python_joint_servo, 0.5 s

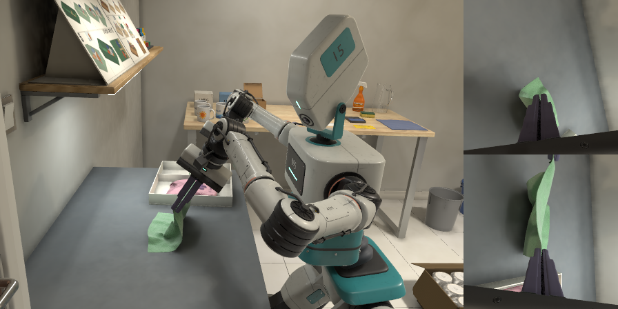R joints 115 44 -83 128 86 -83 5, 436 -94 154, 54 20 -82, 84 -18 51, 2. L joints 104 46 -75 117 88 -87 144, 482 123 154, 47 -22 -86, 82 -26 51, 2. Torso joints 194. Base. Camera 451 1064 632, -10 -94 -33, -99 9 5
right.servo_j([1.999, 0.762, -1.450, 2.238, 1.510, -1.452, 0.085])
right.gripper.move(0.002)
left.servo_j([1.819, 0.799, -1.309, 2.035, 1.528, -1.512, 2.511])
left.gripper.move(0.002)
torso.move(0.194)
base.move(0.000, 0.000, 0.000)

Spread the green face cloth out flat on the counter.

right.servo_j([1.954, 0.753, -1.445, 2.332, 1.569, -1.444, 0.204])
right.gripper.move(0.003)
left.servo_j([1.793, 0.840, -1.324, 2.137, 1.604, -1.555, 2.576])
left.gripper.move(0.003)
